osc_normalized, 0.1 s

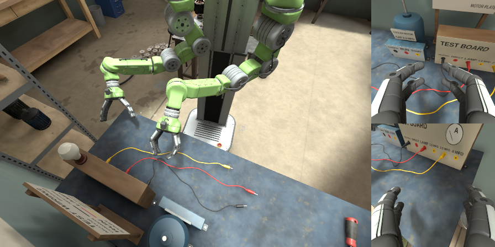R 470 -416 900, 71 34 -62, 42 -91 0, 126, tips 18 -74 147, 18 74 147, -18 74 147, -18 -74 147. L 608 -100 968, 79 1 -62, 1 -100 0, 35, tips 18 26 147, 18 -26 147, -18 -26 146, -18 26 146. Base. Camera 830 87 1594, -51 -19 -84, -31 95 -3

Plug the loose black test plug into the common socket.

[0.006, 0.000, -0.002, 0.000, 0.000, 0.000, -1.00, 0.000, 0.000, 0.000, 0.000, 0.000, 0.000, 0.000, 0.000, 0.000, 0.000, 0.000, 0.000, 0.006, 0.000, -0.002, 0.000, 0.000, 0.000, 0.44, 0.000, 0.000, 0.000, 0.000, 0.000, 0.000, 0.000, 0.000, 0.000, 0.000, 0.000, 0.000, 0.041, 0.149, 0.038]
